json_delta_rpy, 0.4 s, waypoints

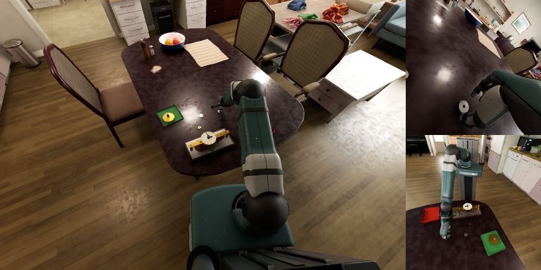R 748 -13 36, 3 0 -100, 100 -4 3, 26, tips 15 19 124, 15 75 126, 6 44 74. Base. Camera 10 168 863, 54 -4 -84, -8 -100 0

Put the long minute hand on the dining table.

{"arm": {"position": {"x": -0.5, "y": 0.1, "z": 2.3}, "rotation": {"roll": -0.1, "pitch": 0.1, "yaw": -0.1}, "grip": 0.35, "thumb": {"thumb_x": 0.0, "thumb_y": -7.0, "thumb_z": 1.0}, "index": {"index_x": 1.0, "index_y": 9.0, "index_z": 1.0}, "middle": {"middle_x": 0.0, "middle_y": 1.0, "middle_z": 10.0}}}
